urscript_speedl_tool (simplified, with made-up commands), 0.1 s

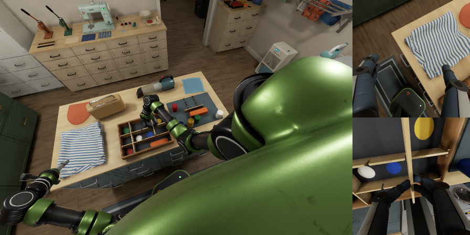R -172 831 394, 21 95 -22, 94 -13 33, 0, tips 0 -7 144, 12 8 146, -12 8 145. L -601 688 47, -48 86 15, 29 -1 96, 126, tips 0 75 145, 12 -74 147, -12 -74 147. Base. Head -34 60. Camera 933, 0 87 49, 100 0 0

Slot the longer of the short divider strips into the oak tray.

right: speedl(in_tool([0.008, -0.008, 0.022, -0.08, 0.03, -0.07]), a=5)
right: rq_move(255)
right: set_thumb([0.000, 0.000, 0.000])
right: set_index([0.000, 0.000, 0.000])
right: set_middle([0.000, 0.000, 0.000])
left: speedl(in_tool([0.000, 0.000, 0.000, 0.00, 0.00, 0.00]), a=5)
left: rq_move(0)
left: set_thumb([0.000, 0.000, 0.000])
left: set_index([0.000, 0.000, 0.000])
left: set_middle([0.000, 0.000, 0.000])
set_base([0.000, 0.000, 0.00])
set_head([0.00, 0.00])
